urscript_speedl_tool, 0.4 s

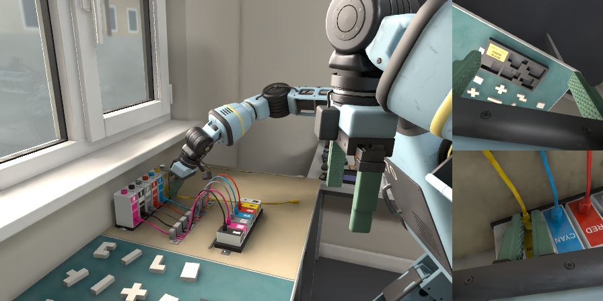R -176 487 1025, -45 89 5, -36 -13 -93, 12. L 153 185 381, -1 100 0, -7 0 -100, 110. Base. Camera 526, 0 31 95, 100 -1 0

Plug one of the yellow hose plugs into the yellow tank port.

speedl(in_tool([-0.019, 0.000, 0.009, -0.01, 0.00, 0.00]), a=5) # right
rq_move(255) # right
speedl(in_tool([0.000, 0.000, 0.000, 0.00, 0.00, 0.00]), a=5) # left
rq_move(0) # left
set_base([0.000, 0.000, 0.000])
